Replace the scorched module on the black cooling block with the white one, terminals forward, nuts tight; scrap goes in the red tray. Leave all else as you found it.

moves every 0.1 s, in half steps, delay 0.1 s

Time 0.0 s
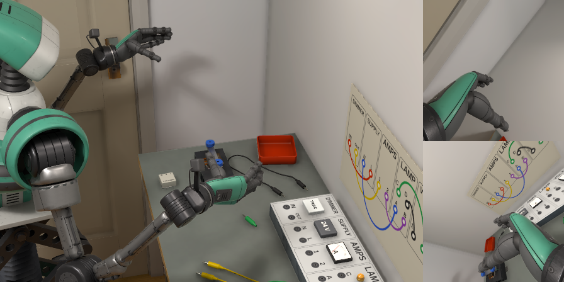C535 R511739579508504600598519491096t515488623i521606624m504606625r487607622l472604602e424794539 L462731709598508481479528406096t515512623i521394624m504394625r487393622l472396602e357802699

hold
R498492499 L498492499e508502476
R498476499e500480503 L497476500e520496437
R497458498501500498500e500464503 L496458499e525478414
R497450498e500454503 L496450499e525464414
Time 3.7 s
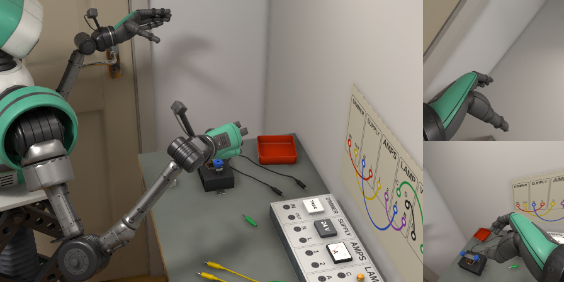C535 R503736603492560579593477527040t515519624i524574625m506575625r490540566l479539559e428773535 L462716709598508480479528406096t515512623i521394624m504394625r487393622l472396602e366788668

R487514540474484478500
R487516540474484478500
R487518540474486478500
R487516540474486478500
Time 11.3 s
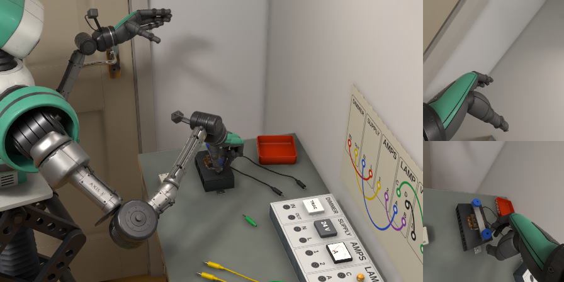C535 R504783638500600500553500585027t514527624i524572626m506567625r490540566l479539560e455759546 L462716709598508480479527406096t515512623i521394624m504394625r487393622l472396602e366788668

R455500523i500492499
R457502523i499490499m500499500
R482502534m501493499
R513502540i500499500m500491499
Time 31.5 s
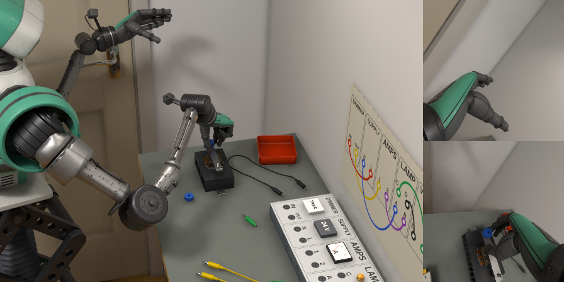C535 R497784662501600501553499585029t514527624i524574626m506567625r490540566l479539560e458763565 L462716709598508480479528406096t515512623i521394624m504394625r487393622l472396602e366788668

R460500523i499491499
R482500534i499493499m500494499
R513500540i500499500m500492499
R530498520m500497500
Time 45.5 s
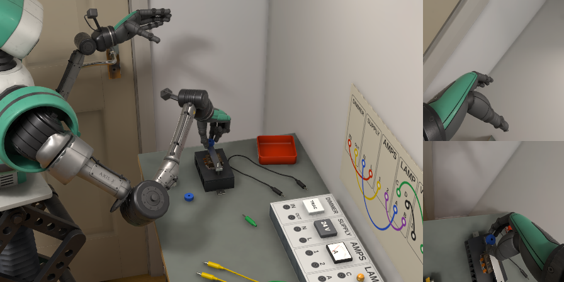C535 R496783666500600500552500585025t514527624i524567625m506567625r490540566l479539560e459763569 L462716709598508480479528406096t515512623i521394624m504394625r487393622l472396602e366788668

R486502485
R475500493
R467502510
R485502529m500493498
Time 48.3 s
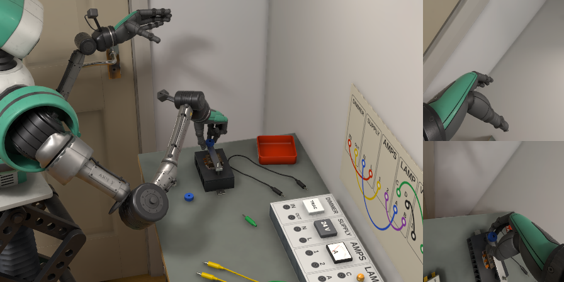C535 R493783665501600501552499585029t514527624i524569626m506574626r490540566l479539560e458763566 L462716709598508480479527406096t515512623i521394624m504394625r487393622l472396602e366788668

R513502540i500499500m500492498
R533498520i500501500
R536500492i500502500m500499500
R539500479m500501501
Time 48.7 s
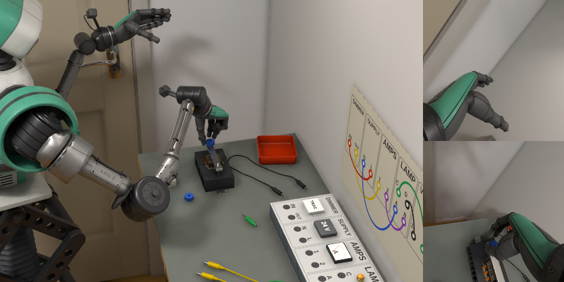C535 R495783670500600500552500585027t517524625i523566625m506566625r490540566l479539560e459763573 L462716709598508480479527406096t515512623i521394624m504394625r487393622l472396602e366788668

R537500475
R513500467t498508499
R483500460
R467498480t500501500
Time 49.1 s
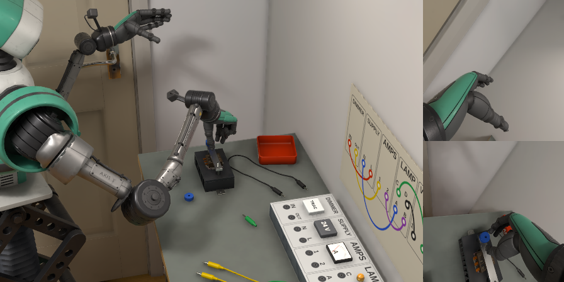C535 R500783663500600500552500585025t514527624i523567625m506567626r490540566l479539560e460762568 L462716709598508480479527406096t515512623i521394624m504394625r487393622l472396602e366788668

R463498509
R455502523t501499500
R460502523i500490499
R483502532i500493499m500494498
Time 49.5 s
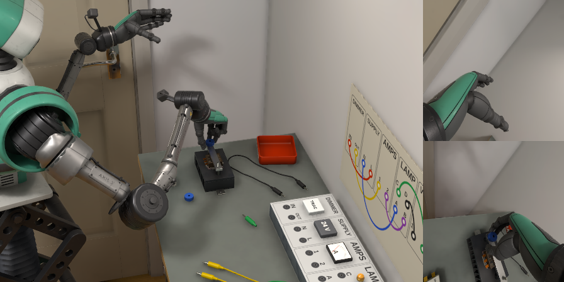C535 R493783665501600501552499585029t515527624i524569625m506574627r490540566l479539560e458763566 L462716709598508480479527406096t515512623i521394624m504394625r487393622l472396602e366788668

R513500540i500499500m500492498
R533498520
R536500492i500502500m500499500
R539500479t499500500m500501500
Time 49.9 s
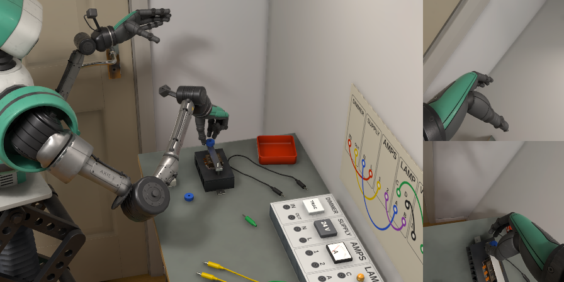C535 R495783670500600500552500585026t518525625i524566625m506566625r490540566l479539560e459763573 L462716709598508480479527406096t515512623i521394624m504394625r487393622l472396602e366788668

R538500476
R515500466t495508498
R485502461t499505499
R471500488t500501500
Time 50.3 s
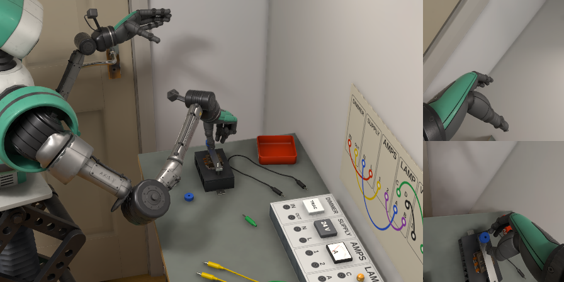C535 R500783663500600500552500585025t514527624i524567625m506567625r490540566l479539560e460762569 L462716709598508480479527406096t515512623i521394624m504394625r487393622l472396602e366788668

R475498523
R484498528
R495498514i500497500
hold
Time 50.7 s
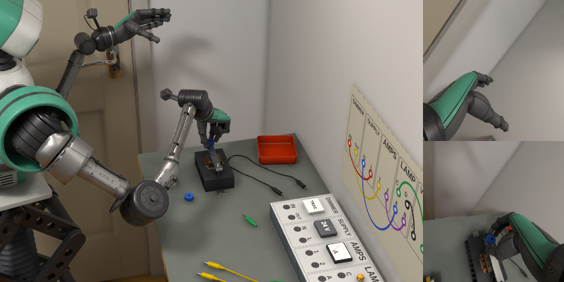C535 R496783666500600500552500585025t514527624i524567625m506567625r490540566l479539560e459763569 L462716709598508480479528406096t515512623i521394624m504394625r487393622l472396602e366788668

hold
Rt501502500i500497500m500498500
R499500502t501505500i500495500m500496500
Rm500496500
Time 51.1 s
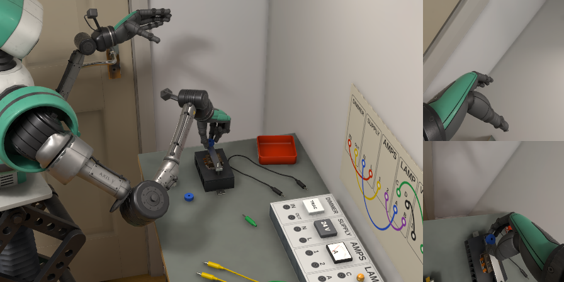C535 R496783666500600500552500585022t515528624i524565625m506566625r490540566l479539560e459763569 L462716709598508480479528406096t515512623i521394624m504394625r487393622l472396602e366788668

Rt500502500i500499500m500499500
Rt501506498i499498499m500499499r500500498l500500498
Rt501508498i499497499m500498499r500500497l501500497
Rt501509498i499495499m500496499
R500500500r500500497l501501497
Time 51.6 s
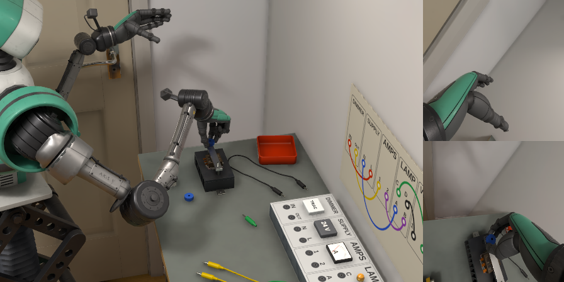C535 R496783666500600500552500585018t515530624i524563625m506564625r490540564l479539558e459763569 L462716709598508480479528406096t515512623i521394624m504394625r487393622l472396602e366788668

Rr500500497
Rl500500498
Rr500500497l500500498
hold
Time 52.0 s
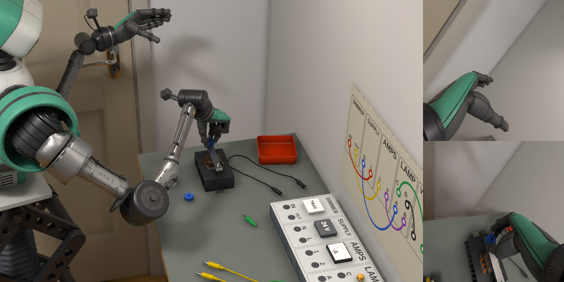C535 R496783666500600500552500585018t515530624i523563626m506563625r491540561l479540555e459763569 L462716709598508480479528406096t515512623i521394624m504394625r487393622l472396602e366788668

Rr499500497l500501498
R500500500500498500500
R500500500500484500500
R500498500500470500500t500508498r500501499l500501499
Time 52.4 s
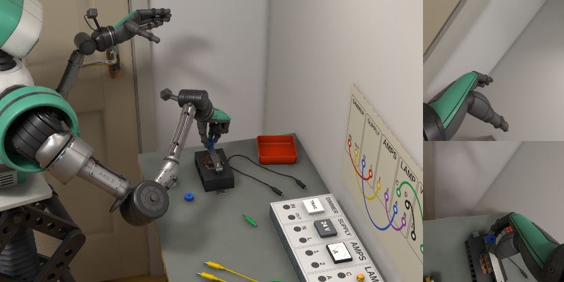C535 R496783666500600500550500586018t515530624i523563626m506563625r490540558l478541552e459763569 L462716709598508480479528406096t515512623i521394624m504394625r487393622l472396602e366788668

R500496500499468502500
R500494500499472502500
R500496500502484501500r500501499
hold
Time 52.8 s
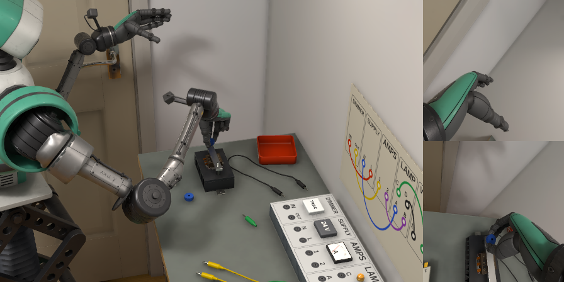C535 R496782666500600500531500595018t514530624i523563626m507563625r490541557l478542552e460761569 L462716709598508480479528406096t515512623i521394624m504394625r487393622l472396602e366788668

hold
R500498500500500500500t501508498r500502499l500500499
R500496500
R500484500
R494474501500502500500
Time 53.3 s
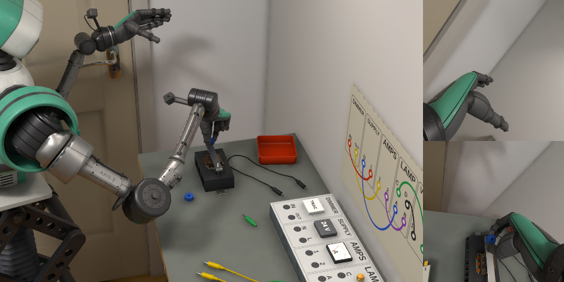C535 R496782666500600500530500595018t515530624i523563626m507563625r490543556l478542551e460761569 L462716709598508480479528406096t515512623i521394624m504394625r487393622l472396602e366788668

R470476503500506500500
R444484505498510499500e499504492
R421498505498512499500
R410512507500514500500
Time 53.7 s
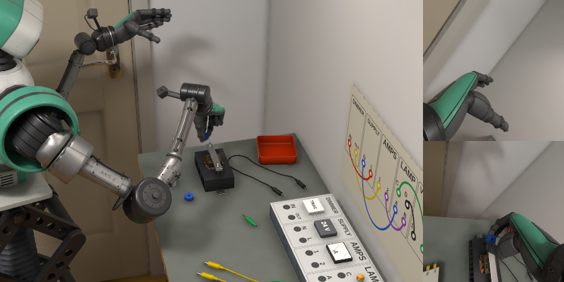C535 R490778666500600500534500594018t515530624i523563626m507563625r490543556l478542551e461761568 L462716709598508480479528406096t515512623i521394624m504394625r487393622l472396602e366788668

R420534507500516500500
R436556504500516500500
R463572502500514500500
R487580500500512500500
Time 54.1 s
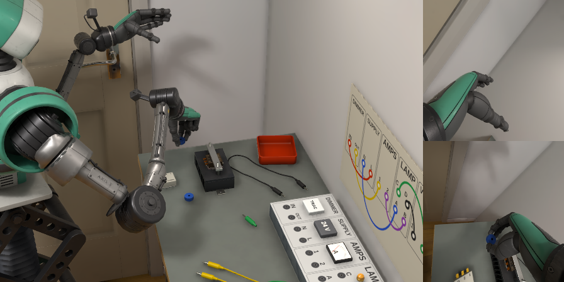C535 R473785668500600500544500590018t515530624i524563626m507563625r490543556l478542551e456766566 L462716709598508480479528406096t515512623i521394624m504394625r487393622l472396602e366788668

R500572500500510500500
R500554500500508500500
R500528500
hold
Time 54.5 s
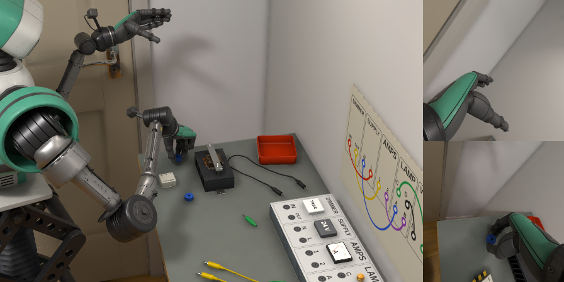C535 R472799668500600500551500586018t515530624i524563626m507563625r490543556l478542551e451771564 L462716709598508480479528406096t515512623i521394624m504394625r487393622l472396602e366788668

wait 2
R500500500
R500504500
R498506499
R498506499
